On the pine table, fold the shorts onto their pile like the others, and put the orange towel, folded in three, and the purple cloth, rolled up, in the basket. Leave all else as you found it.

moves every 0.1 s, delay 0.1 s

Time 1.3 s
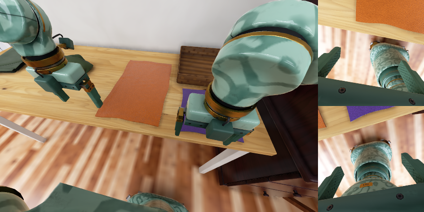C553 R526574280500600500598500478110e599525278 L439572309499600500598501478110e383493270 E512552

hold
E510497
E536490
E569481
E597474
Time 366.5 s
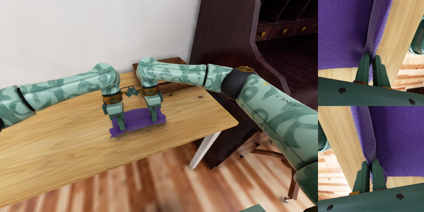C546 R495607330509596472471530591007e557550320 L460606320509595472529470409009e407547284 E486546

hold
hold
hold
hold
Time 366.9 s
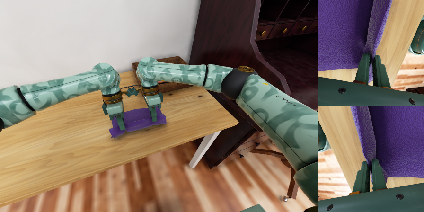C546 R495607329509595471471530591007e558550318 L460607319510595471529470409009e407547281 E486546

hold
hold
hold
R501502497504500501500 L501502497504500501500
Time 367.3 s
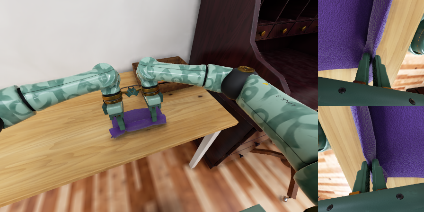C546 R495607329509595471471530591007e558550318 L460607319510595471529470409009e407547281 E486546

R501504495507500502500 L501504494507500503500
R502505494509500503500 L502505492509500503500
R502504494509500503500 L502504493509500503500
R502505493509500503500 L502505493509500503500
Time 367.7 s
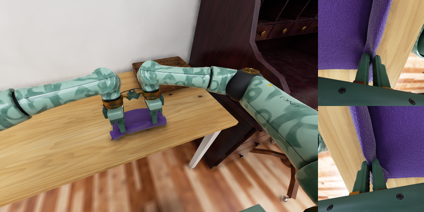C546 R495609328506598481470520593007e561551318 L460609317506598481530480407008e405547280 E486546

R502505494509500503500 L502505493509500503500
R502505494509500503500 L502506494510500503500
R501506495510500503500 L501506495510500503500
R502507496510500503500 L501507495510500503500
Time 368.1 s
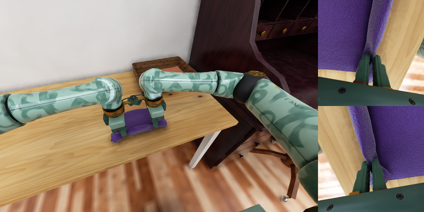C546 R496611325502600494470506595007e566553317 L461611315502600495530494405008e401548278 E486546

R501507496509500503500 L501507496509500503500
R501504497 L501505497
R501502499502500500500 L500503499502500501500
hold
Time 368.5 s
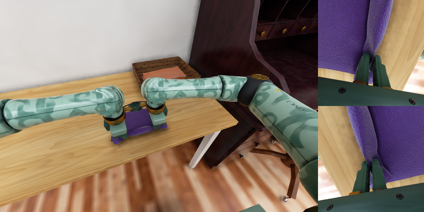C546 R496613324498600505470495595007e570555316 L462613314499600505530505405009e400549277 E486546

R500500500500500500500
R500500500500500500507 L499502500499500500510
R500499500 L499501500499500500505
R500498499500500500513 L499499500500500500516
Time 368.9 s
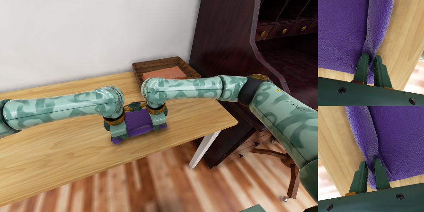C546 R496613324498600505470495595015e570555316 L461613314499600505530505405019e400549277 E486546

R500496499 L500496499
R501495500500500500506 L500495499500500501518
R503490502499500500500 L497491499499500500500
R504485503498500499506 L495486499498500500506
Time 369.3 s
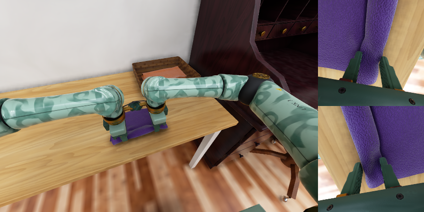C546 R497612324498600505470495595034e570554316 L461612314498600505530505405034e400548277 E486546

R505483503498500499500 L493482499498500500500
R506483503498500499506 L493483499498500499506
R506483504498500499500 L493483499497500499500
R505484504498500499500 L494484499
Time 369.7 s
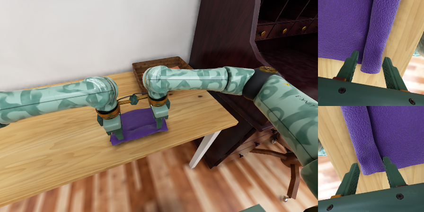C546 R499605326500600502470498595046e571549317 L458605313500600502530502405046e397544276 E486546

R503490502 L496490499
R502496500
hold
L500499500
R500500500500499500500 L500499501500501500500
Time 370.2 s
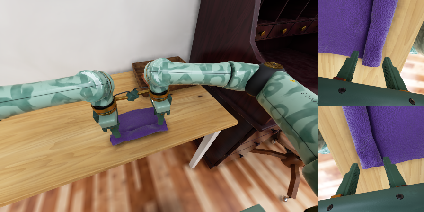C546 R500601327500600500470500595046e572546317 L457602313500600501530500405046e396541275 E486546

R499500504500493500500 L498499504500507500500
R499500509500486500500 L495500507500514500497
R499500512500482500500 L493500510500518500500
R500500512500481500497 L493500510500519500500
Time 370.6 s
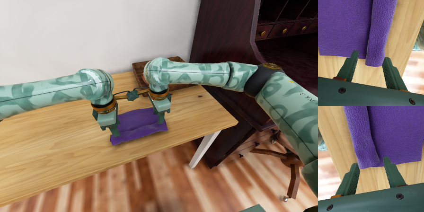C546 R500602329500600500460500592046e571547317 L456601315500600500520500402044e396542275 E486546

R500500512501482501500 L494500510500518500500
R500500512501482501500 L494500510500518500500
R500500512501482500500 L494500510501518500500
R499499512501482500500 L494500510501518501500
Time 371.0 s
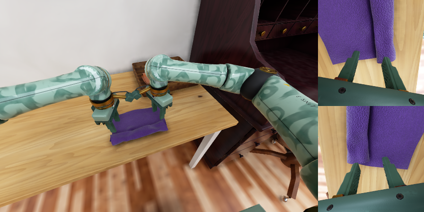C546 R500602334500600500437500578043e571550317 L453602319500600499493499400043e397545275 E486546

R499499512501482500500 L494500510501518501500
R499500512500482500497 L494499510500518500497
R500500511500482500497 L494499510500518500500
R500500511501482500500 L493500510501518500500
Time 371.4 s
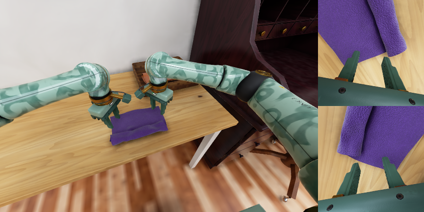C546 R499602339500600500419500558040e568552317 L450602324500600500467500406040e397547276 E486546

R500500512501482500500 L494500510501518500500
R499500512501481500500 L494500510501518500500
R499503512501482501500 L494503510501518500500
R500505512501483502500 L494506510501517499497
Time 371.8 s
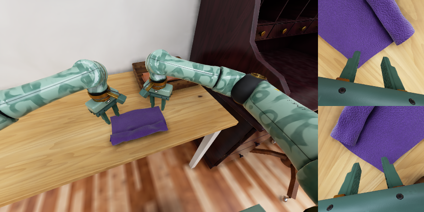C546 R499602344500600500406500534040e566554317 L448602328500600500443500418040e398550276 E486546

R500507511500483502500 L494507510501517499497
R500507511501483502497 L494507509501517499500
R499507511501483502500 L494507509502517499500
R500507511501483501500 L494507510502517499500
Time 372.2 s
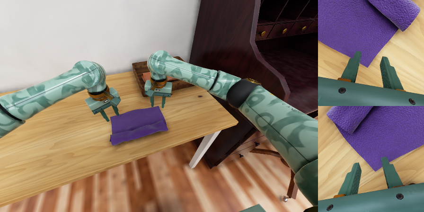C546 R499605349498600500400498509038e565559316 L445605332502600501424502435037e400554276 E486546

R500507511501483501500 L494507510502517499500
R500507511501483502500 L494507510501517499500
R500507511500484502500 L494507510501517499500
R500507511500485502500 L495506509501515499500
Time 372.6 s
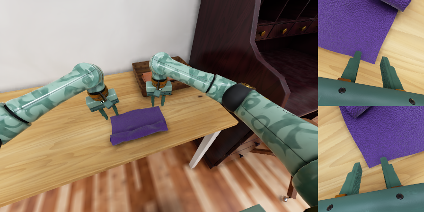C546 R499608354496600499401496484037e562562315 L442608337504600501410504456037e401558276 E486546

R499504507501490501500 L496504505501510499500
hold
hold
R501499499
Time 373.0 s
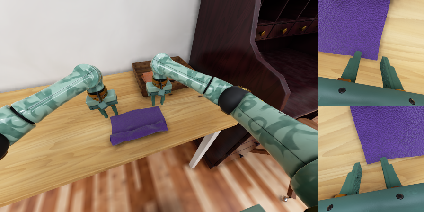C546 R499610357495600498405494470037e560563315 L441611339506600501405506470037e402560276 E486546

L501499500
hold
R500502499 L500501500
R499505499 L500505499
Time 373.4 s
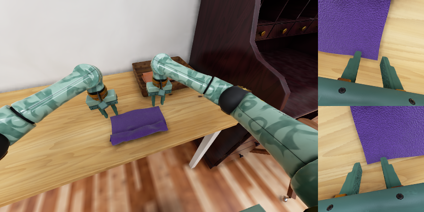C546 R499610357495600499405494470037e560563315 L441610339506600502405506470037e402560276 E486546

R499508499 L500509499
R499509499 L500510500
R499510499 L500509500
R499509499 L500509500
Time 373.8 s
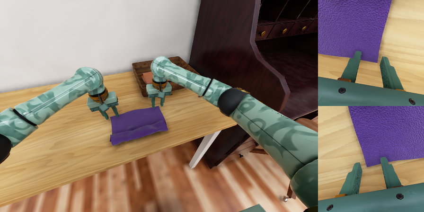C546 R499614357495600498405494470037e560565314 L441614339506600501405506470037e403562276 E486546

R499507499 L500507500
hold
R500500499 L500500499501500500497
hold
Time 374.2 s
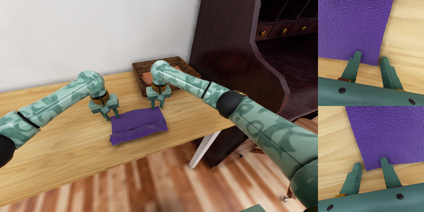C546 R498617357495600498405494470037e559567314 L441617340506600502405506470037e403564276 E486546

L500500499500500500500
hold
hold
R499500499500500500493 L501501500500500500493
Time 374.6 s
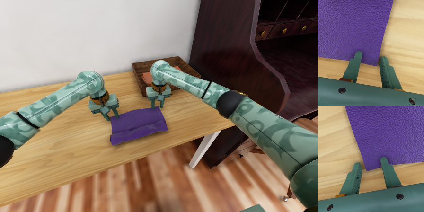C546 R498617357494600499405494470037e559567314 L441617339506600502405506470034e403564275 E486546

R497501499500500500487 L502501500500500500490
R497501498 L503501500500500500495
R497500498500500500490 L503501500500500500490
R496500498 L503501500
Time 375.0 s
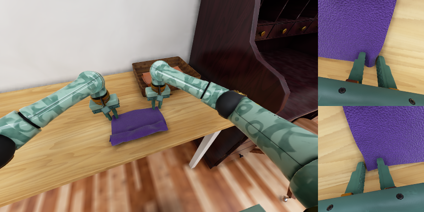C546 R497617356494600499405494470016e559567314 L442617340506600502405507470015e403564276 E486546

R496501499500500500495 L503502501500500501496
R497500499 L503501501
R497501499500500500494 L503501501500500500496
R497501499500500500494 L504502501
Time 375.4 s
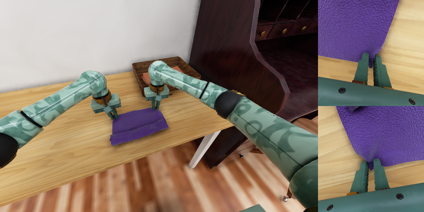C546 R496616356494600499405494470005e557567314 L443616340506600502405506470006e404564276 E486546

R497502499500500500503 L504502501
R498502499
hold
R500501499500500500495
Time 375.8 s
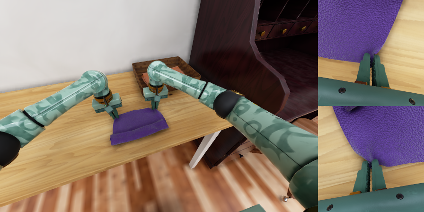C546 R495617356494600499405494470006e557567314 L444617341506600502405506470006e405564277 E486546

hold
hold
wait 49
R502499500500500499510
R503496500500500498522
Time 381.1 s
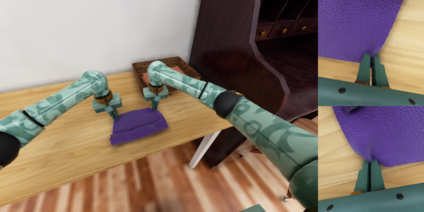C546 R495617356494600499405494470003e557567314 L444617341506600502405506470006e405564277 E486546

R504495500501500497500
R503494500501500497513
R503494500501500497500
R503494500
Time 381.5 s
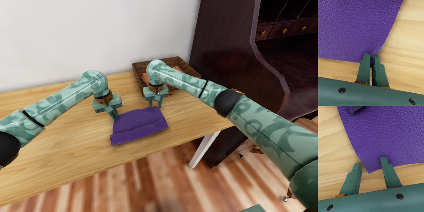C546 R496615356498600500405498470038e557566314 L444617341506600502405506470006e405564277 E486546

R502497500500500499500
R501499500
hold
hold
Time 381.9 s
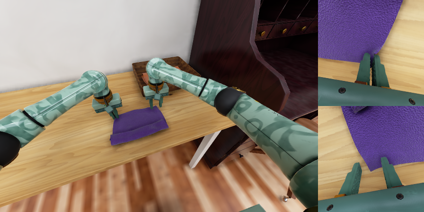C546 R497613356500600500405500470038e557564315 L444617341506600502405506470006e405564277 E486546

R500502500
R499504501
R498506502
R498506502
R498506502
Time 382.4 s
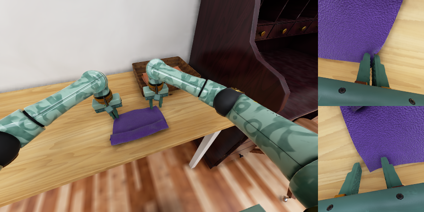C546 R496615356500600500405500470038e556565315 L444617341506600502405506470006e405564277 E486546

R499505502
hold
R500502501
hold
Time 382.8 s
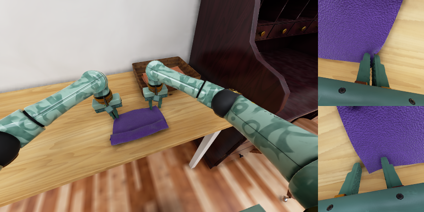C546 R496617357500600500405500470038e555566314 L444617341506600502405506470006e405564277 E486546

hold
R500502500501500499494
hold
R500502499
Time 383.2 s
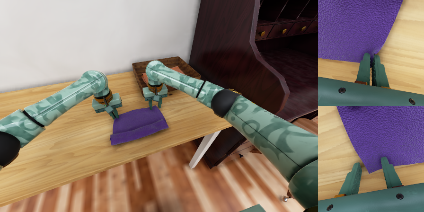C546 R496617357500600500405500470033e554566314 L444617341506600502405506470006e405564277 E486546

R500502500500500500497
R500502500500500500490
hold
R501502500500500499509
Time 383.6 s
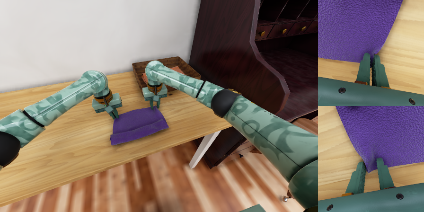C546 R495617357499600500405500470023e554566314 L444617341506600502405507470006e405564277 E486546

hold
hold
R500502499
R500502499500500500490
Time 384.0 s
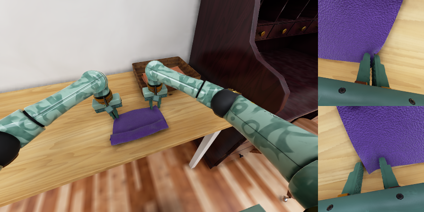C546 R496617358500600500405500470031e554566314 L444617341506600502405506470006e405564277 E486546

R500502499500500500490
R500502499500500500503
hold
hold
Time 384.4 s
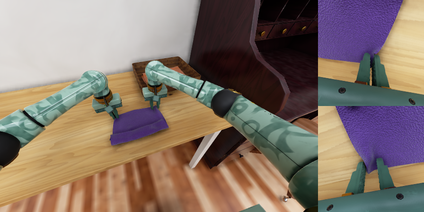C546 R495617357500600501405500470025e554566314 L444617341506600502405506470006e405564277 E486546

R500502499500500499492
hold
R500502500
hold
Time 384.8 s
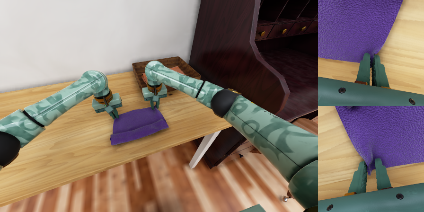C546 R495617357500600501405500470017e554566314 L444617341506600502405507470006e405564277 E486546

hold
R500502500500500500494
hold
hold
R500502499500500500495
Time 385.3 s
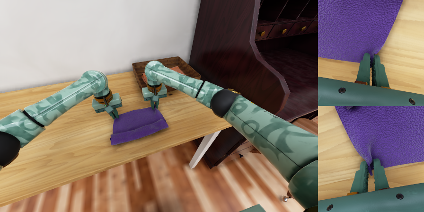C546 R495617357500600500405500470012e554566314 L444617341506600502405507470006e405564277 E486546

hold
hold
hold
R499502499
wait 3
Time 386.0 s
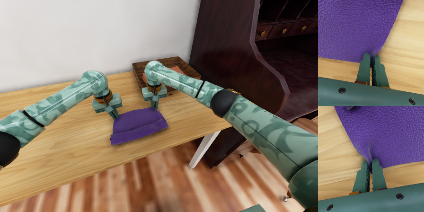C546 R495617357500600501405500470007e554566314 L444617341506600502405507470006e405564277 E486546

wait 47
R500497499499500502500 L500496499500500499500
R500491498498500505500 L500491498500500497500
R501487497498500507500 L500488498501500496500
R502486497498500507500 L501486497502500496500
R502486497498500506500 L500486497501500496500
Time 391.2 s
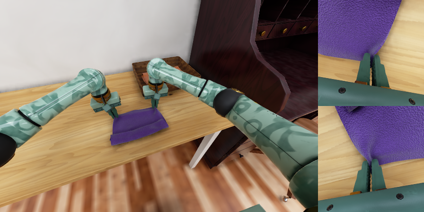C546 R495614356494600499405494470005e557565314 L444614340510599503405510470006e404563276 E486546

R501485498497500507500 L500486498501500495500
R501480496496499511500 L501481497503500491500
R502474494495499514500 L502475494505500486500
R503471493495500516500 L502471493505500484500
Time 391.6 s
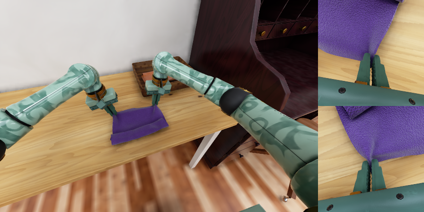C546 R495607355482598494406481470005e562565314 L444607339518598506406519470006e399562274 E486546

R502470494495500517500 L501470493505500483500
R503470494494500517500 L501470494505500483500
R503470494494500517500 L501470494505500483500
R503469494495500517500 L502470493505500483500
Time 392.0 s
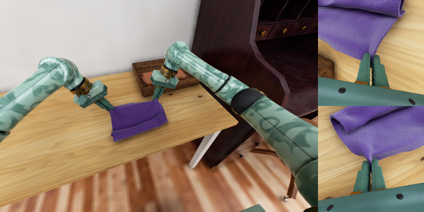C546 R496595353459590487414457473005e571565314 L445595337541590513414543473005e391563267 E486546

R503470494494500517500 L502470493505500483500
R503472493494499516500 L501472493505501484500
R503474493495499515500 L501474493505501485500
R503474492495500514500 L502475492505500485500
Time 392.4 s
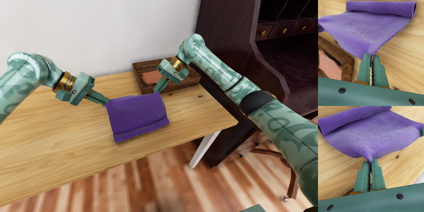C546 R497583350438576481427435477005e578566312 L446583334561577520427564477005e386565261 E486546

R503475492495500514500 L502475492504500485500
R503475492495500515500 L502475492504500485500
R503475492495499515500 L502474492504500485500
R504474493495499515500 L501474492505500485500
